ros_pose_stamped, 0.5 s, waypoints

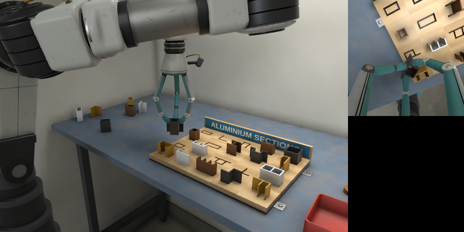R 432 -158 903, -1 0 -100, -80 -61 1, 16, tips 0 -4 198, 16 9 199, -19 10 199. Base. Camera -139 -729 1217, 66 67 -35, 71 -71 -2
pose: {position: {x: 0.4319, y: -0.1581, z: 0.9033}, orientation: {x: 0.896, y: -0.444, z: -0.005, w: 0.003}}
gripper: {position: 0.0161}
thumb: {thumb_x: 0.0000, thumb_y: -0.0038, thumb_z: 0.1981}
index: {index_x: 0.0163, index_y: 0.0087, index_z: 0.1989}
middle: {middle_x: -0.0185, middle_y: 0.0100, middle_z: 0.1988}
base: {forward: 0.0000, left: 0.0000, turn_left: 0.000}

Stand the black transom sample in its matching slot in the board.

pose: {position: {x: 0.4448, y: -0.3185, z: 0.8962}, orientation: {x: 0.728, y: -0.685, z: -0.010, w: 0.007}}
gripper: {position: 0.0014}
thumb: {thumb_x: 0.0000, thumb_y: 0.0002, thumb_z: 0.1971}
index: {index_x: 0.0068, index_y: 0.0043, index_z: 0.1962}
middle: {middle_x: -0.0085, middle_y: 0.0060, middle_z: 0.1958}
